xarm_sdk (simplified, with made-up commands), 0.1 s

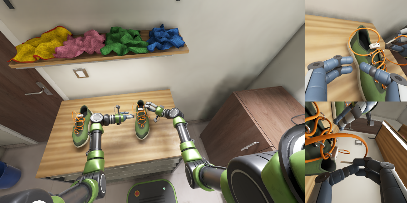R 627 -32 1048, 52 85 12, -25 2 97, 0, tips 0 -2 128, 12 2 131, -12 2 129. L 602 80 989, 54 -55 -64, -44 -83 34, 13, tips 0 16 129, 12 -14 131, -12 -14 131. Base. Camera 107 -11 1785, 59 -9 -80, -15 -99 0
right.set_servo_cartesian([627.0, -32.5, 1048.3, 83.0, 12.9, 146.8])
right.set_gripper_position(0)
right.move_thumb(0.0, -2.0, 128.2)
right.move_index(11.5, 2.0, 130.9)
right.move_middle(-11.5, 2.3, 128.9)
left.set_servo_cartesian([602.0, 79.7, 989.1, 151.6, -43.8, -7.7])
left.set_gripper_position(88)
left.move_thumb(0.0, 15.7, 129.3)
left.move_index(11.5, -14.5, 130.6)
left.move_middle(-11.5, -14.3, 130.6)
base.move(0.0, 0.0, 0.0)

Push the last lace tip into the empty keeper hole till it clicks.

right.set_servo_cartesian([637.5, -12.0, 1046.8, 81.5, 11.7, 146.6])
right.move_thumb(0.0, 9.7, 119.7)
right.move_index(11.5, -9.1, 124.0)
right.move_middle(-11.5, -5.4, 124.4)
left.set_servo_cartesian([602.0, 79.8, 989.0, 151.6, -43.8, -7.6])
left.set_gripper_position(90)
left.move_thumb(0.0, 15.9, 129.4)
left.move_index(11.5, -14.6, 130.4)
left.move_middle(-11.5, -14.4, 130.6)
base.move(-0.2, 0.0, 0.0)
